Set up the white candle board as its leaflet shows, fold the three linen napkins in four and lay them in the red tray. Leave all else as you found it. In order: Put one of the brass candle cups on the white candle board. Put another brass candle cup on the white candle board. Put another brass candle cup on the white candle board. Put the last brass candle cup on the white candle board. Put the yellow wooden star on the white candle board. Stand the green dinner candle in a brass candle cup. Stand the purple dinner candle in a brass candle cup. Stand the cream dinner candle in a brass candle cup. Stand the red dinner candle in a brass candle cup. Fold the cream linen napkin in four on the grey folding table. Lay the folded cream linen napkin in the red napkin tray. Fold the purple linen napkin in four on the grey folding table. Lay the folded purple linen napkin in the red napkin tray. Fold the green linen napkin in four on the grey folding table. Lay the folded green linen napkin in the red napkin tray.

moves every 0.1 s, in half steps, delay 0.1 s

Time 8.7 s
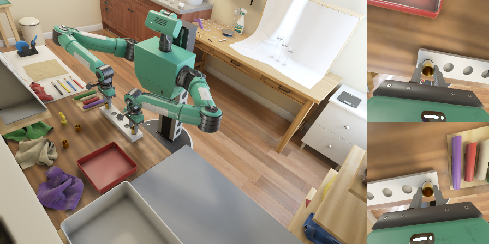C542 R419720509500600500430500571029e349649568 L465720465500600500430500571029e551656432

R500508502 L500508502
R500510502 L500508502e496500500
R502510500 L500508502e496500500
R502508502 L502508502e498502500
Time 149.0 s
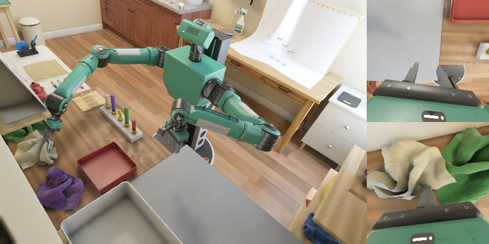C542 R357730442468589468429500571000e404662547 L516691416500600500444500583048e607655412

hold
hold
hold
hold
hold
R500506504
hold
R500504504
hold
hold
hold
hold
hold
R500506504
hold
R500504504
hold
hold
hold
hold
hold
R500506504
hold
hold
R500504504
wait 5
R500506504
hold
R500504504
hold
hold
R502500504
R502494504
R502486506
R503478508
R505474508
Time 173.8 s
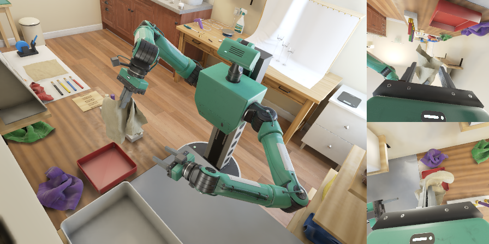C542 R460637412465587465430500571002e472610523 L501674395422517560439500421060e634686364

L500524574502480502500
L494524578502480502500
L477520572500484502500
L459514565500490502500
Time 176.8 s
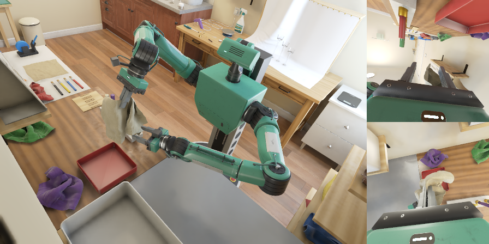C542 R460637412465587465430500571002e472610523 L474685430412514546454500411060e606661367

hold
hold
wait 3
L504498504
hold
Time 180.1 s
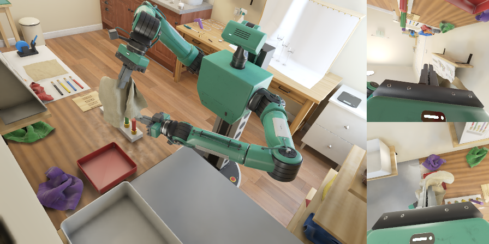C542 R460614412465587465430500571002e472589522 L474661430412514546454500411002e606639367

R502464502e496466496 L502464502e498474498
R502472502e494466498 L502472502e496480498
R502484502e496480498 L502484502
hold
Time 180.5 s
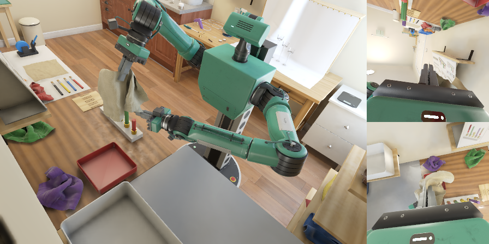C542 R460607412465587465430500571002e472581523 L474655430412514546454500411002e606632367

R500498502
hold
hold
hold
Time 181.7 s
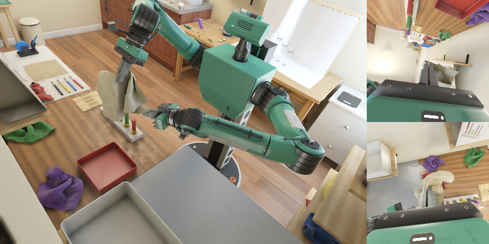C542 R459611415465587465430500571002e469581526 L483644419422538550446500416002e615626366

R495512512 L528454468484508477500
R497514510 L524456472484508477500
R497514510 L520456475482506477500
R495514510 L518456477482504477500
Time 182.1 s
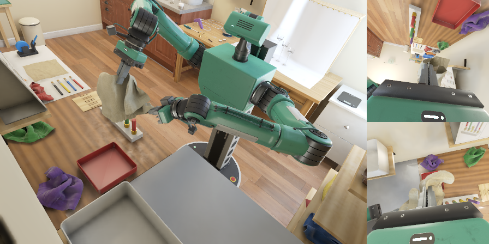C542 R457615417465587465430500571002e467583528 L489635411433557549441500419002e617617368

R495514510 L518452479482504477500e478442524
R497514510 L517452481482506477500
R497516508 L515450481482506477500
R498516506 L513452483482504477500
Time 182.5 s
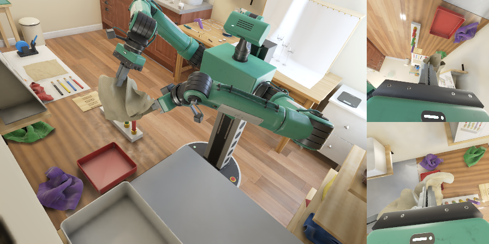C542 R456618418465587465430500571002e466584530 L493625406447574542438499422002e614605373

R496514506 L513456485484504479500
R498510506 L513462487487504483500
R500506504 L509472491491502487500
R502504502 L506482494493502491500
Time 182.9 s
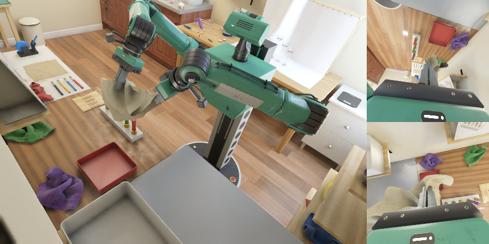C542 R455621419465587465430500571002e464585531 L495616402460585534435500424002e607596379

L504490498
hold
L502498500
hold
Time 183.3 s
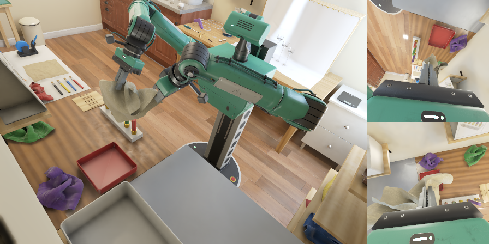C542 R455622419465587465430500571002e464586531 L495614401462587532435500424002e606594380

hold
hold
hold
hold
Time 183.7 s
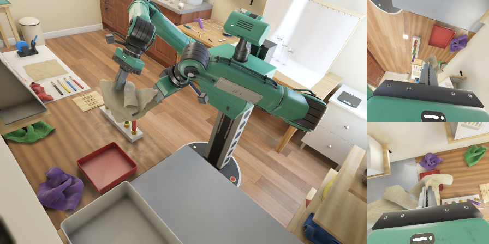C542 R455622419465587465430500571002e464586531 L495614401462587532435500424002e606594380

R504498502
hold
hold
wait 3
R502498502500500500540
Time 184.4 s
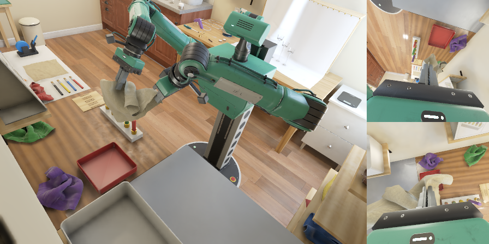C542 R456622419465587465430500571002e464585531 L495614401462587532435500424002e606594380

R502498502500500500540
R502498502500500500540
R502498502500500500527
hold
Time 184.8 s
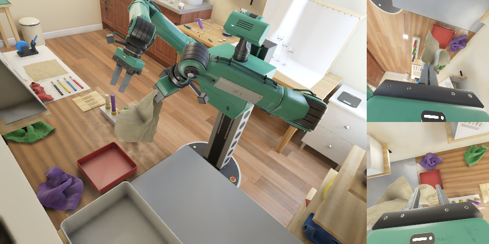C542 R456622419465587465430500571042e464585531 L495614401462587532435500424002e606594380

hold
hold
hold
R499492514502504498500
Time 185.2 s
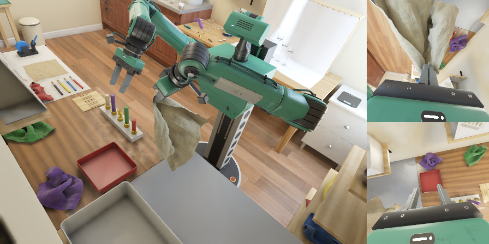C542 R456622419465587465430500571050e464585531 L495614401462587532435500424002e606594380

R496484528507510492507
R493476542509516489500
R492476550511520487504e507488509
R494482550511522483500
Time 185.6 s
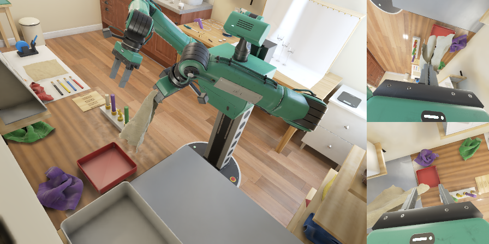C542 R454619426468591473437501577060e464584532 L495614401462587532435500424002e606594380

R497492542511522481500
R498502532510522479500
R500506524506524478500
R503508520504524478500
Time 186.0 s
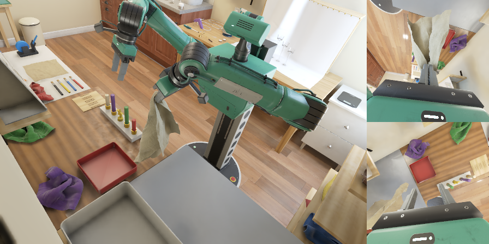C542 R453618434479596484451503587060e465584534 L495614401462587532435500424002e606594380

R505510518504524478500
R507510519504522478500
R505512518504522478500
R503514518504524476500
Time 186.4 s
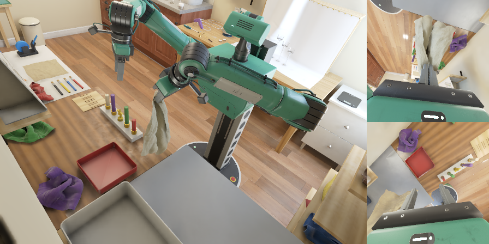C542 R454620437493599489469508595060e463586535 L495614401462587532435500424002e606594380

R505514516504524476500
R507512517504522478500
R507512517504522478500e490512499
R505512514504524478500e492512501
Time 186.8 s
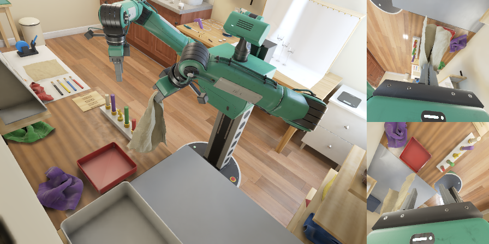C542 R455624441511599492490509599060e460590537 L495614401462587532435500424002e606594380

R507512515504524478500
R507514513504522478500
R507514511504522476500
R509514511504522476500
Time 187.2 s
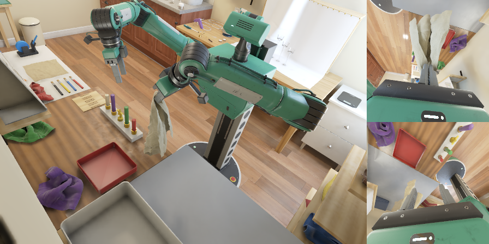C542 R455627443525597492507507600060e458592538 L495614401462587532435500424002e606594380

R511514509504522478500
R512514507502522478500
R510516507500522478500
R510516503494520477500
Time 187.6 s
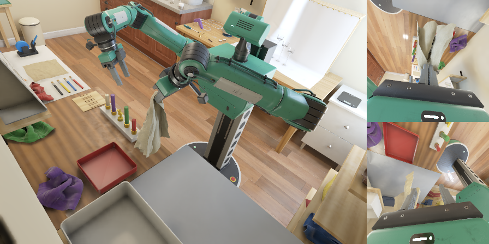C542 R457631445540591488525502597060e454597541 L495614401462587532435500424002e606594380

R512514501488518477500
R512514501484518477500e483530537
R512514499484518479500
R514516497484518479500
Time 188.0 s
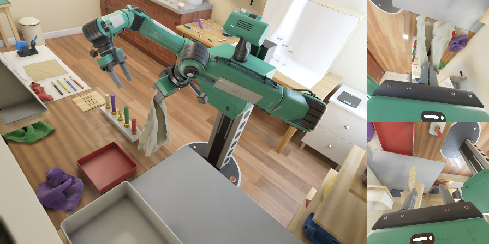C542 R459634445552581473539505592060e451603549 L495614401462587532435500424002e606594380

R514516495484518477500
R512516495484518477500
R513516493484518477500
R515516493484518479500
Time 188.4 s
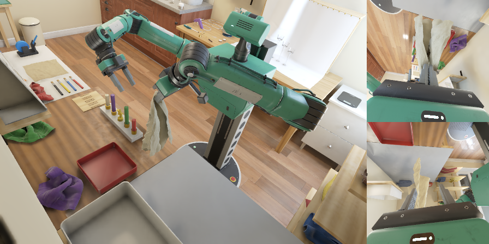C542 R461639443560567456553508584060e448611558 L495614401462587532435500424002e606594380

R515516493484518479500
R515514493486518477500
R513516493486518477500e494534526
R513516493484518479500
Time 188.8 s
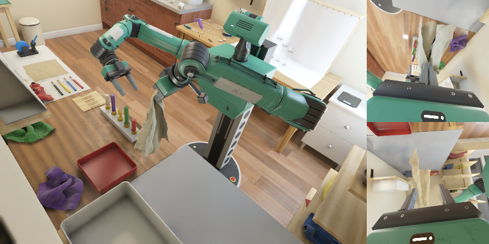C542 R464642442563550440565507575060e446620566 L495614401462587532435500424002e606594380

R513516493484518479500
R513514493484518477500
R513514493484516477500
R511514493485516481500
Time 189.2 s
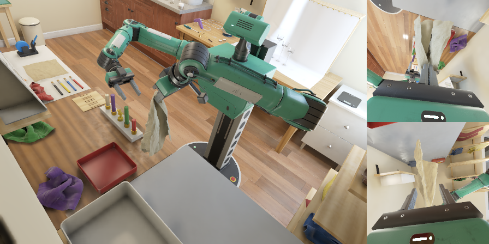C542 R466647440560529425577503564060e445631574 L495614401462587532435500424002e606594380

R508510495489514485500
R508506497491510487500
R506504498495506492500
hold
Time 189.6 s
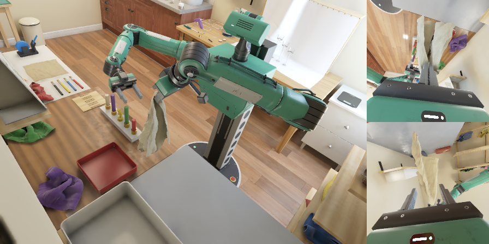C542 R467649439556519419582500557060e445636576 L495614401462587532435500424002e606594380

R502498500498500500500
hold
hold
hold
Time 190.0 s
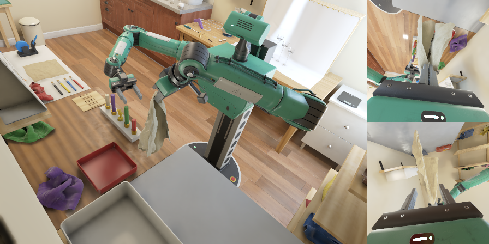C542 R467649439556517419582500557060e445637577 L495614401462587532435500424002e606594380

hold
R504498500
R506498498
hold
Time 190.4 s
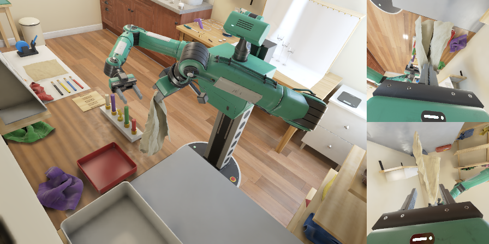C542 R467649439556517419582500557060e445637577 L495614401462587532435500424002e606594380

hold
hold
hold
hold
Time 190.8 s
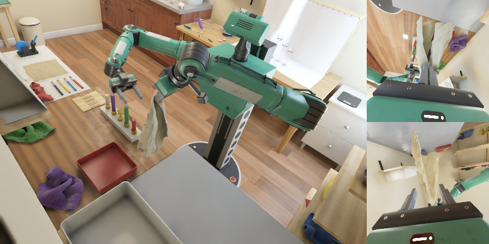C542 R467649438556517419582500557060e445637576 L495614401462587532435500424002e606594380

hold
hold
hold
hold
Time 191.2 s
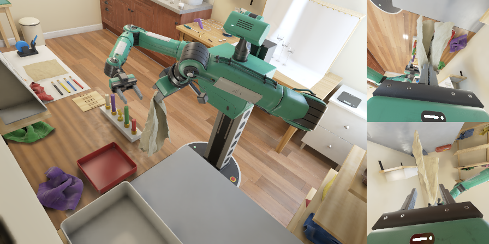C542 R467649438556517419582500557060e445637576 L495614401462587532435500424002e606594380

hold
hold
hold
hold
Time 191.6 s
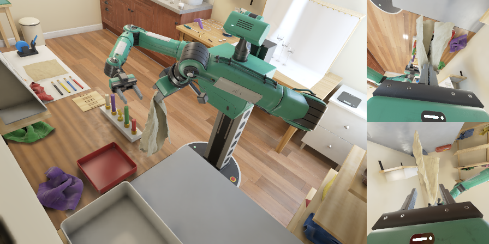C542 R467649438556517419582500557060e445637576 L495614401462587532435500424002e606594380

hold
hold
hold
hold
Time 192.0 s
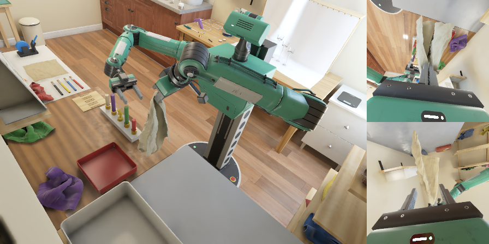C542 R467649438556517419582500557060e445637576 L495614401462587532435500424002e606594380

hold
hold
hold
hold
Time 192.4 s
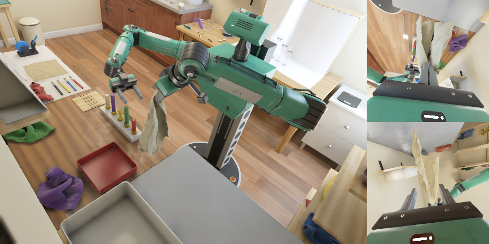C542 R467649438556517419582500557060e445637576 L495614401462587532435500424002e606594380

hold
hold
hold
hold
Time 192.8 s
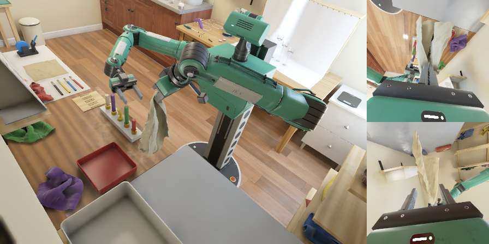C542 R467649438556517419582500557060e445637576 L495614401462587532435500424002e606594380

hold
hold
hold
hold
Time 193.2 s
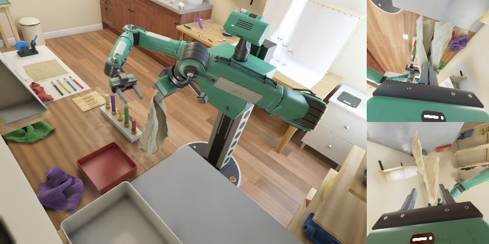C542 R467649438556517419582500557060e445637576 L495614401462587532435500424002e606594380

hold
L504500500498506500500
L504500500496514502500
L506500500494520502500
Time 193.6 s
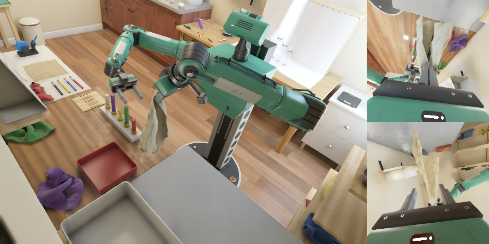C542 R467649438556517419582500557060e445637576 L495615401463587533433499426002e605594380

L506498500492526501500e484502505
L506498502492530501500
L508498503490530501500
L508500501490532503500
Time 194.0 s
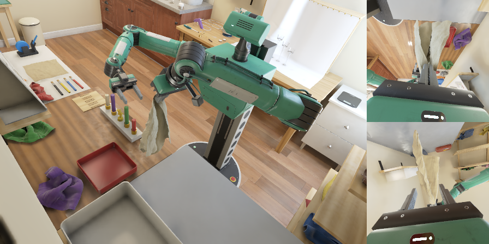C542 R467649438556517419582500557060e445637576 L496615401469589535419494441002e603595381

L508500501492532503500
L508500501492530501500
L506500500490530501500
L506498500490532501500
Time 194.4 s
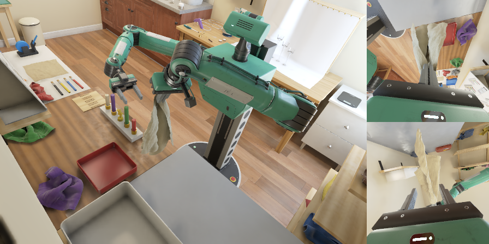C542 R467649438556517419582500557060e445637576 L497615401475590535408489463002e599596381

L508498501490532501500
L508500499490530503500e483500507
L508500499492530503500e483498507
L508500499492532501500
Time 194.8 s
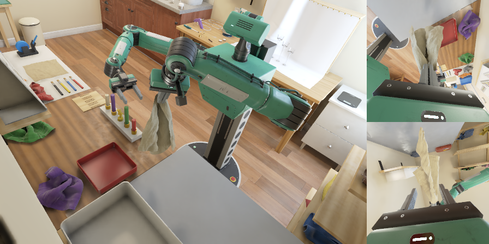C542 R467649438556517419582500557060e445637576 L498615401482593533402486486002e596597382

L506500498490532501500
L506500498490530501500
L506500500490530501500
L508498501490532503500
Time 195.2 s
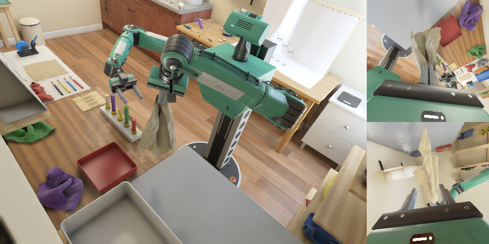C542 R467649438556517419582500557060e445637576 L498615400489595530402485511002e592597383

L508498499492532503500
L506498496492530501500
L506500498490530501500
L506500498490532501500e487496509
